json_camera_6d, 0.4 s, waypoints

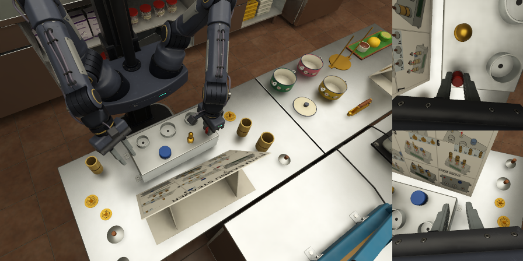R -222 85 772, 34 72 61, -62 65 -43, 31. L 47 -3 946, -6 51 86, -52 -75 41, 21. Base. Camera 918, 6 -51 -86
{"right": {"position": [-0.222, 0.085, 0.772], "rotation": [0.704, 0.232, -0.671, -0.624, 0.654, -0.428], "gripper": 0.031}, "left": {"position": [0.047, -0.003, 0.946], "rotation": [-0.851, 0.424, -0.310, -0.522, -0.748, 0.409], "gripper": 0.021}, "base": [0.000, 0.000, 0.000]}

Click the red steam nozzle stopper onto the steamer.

{"right": {"position": [-0.222, 0.084, 0.772], "rotation": [0.704, 0.232, -0.671, -0.624, 0.654, -0.428], "gripper": 0.031}, "left": {"position": [0.047, -0.003, 0.945], "rotation": [-0.851, 0.424, -0.311, -0.522, -0.749, 0.408], "gripper": 0.033}, "base": [0.000, 0.000, 0.000]}
